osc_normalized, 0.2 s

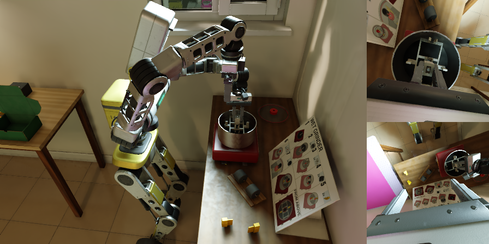R 394 -63 497, 0 0 -100, -1 100 0, 110. L 427 140 198, 3 -31 -95, -100 -9 0, 22. Base. Camera 448 -844 1012, -21 73 -65, 97 23 -6

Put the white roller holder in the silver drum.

[-0.115, -0.055, -0.193, 0.016, -0.012, 0.036, -1.00, -0.002, -0.001, -0.063, 0.000, 0.000, 0.000, 0.99, 0.000, 0.000, 0.000]
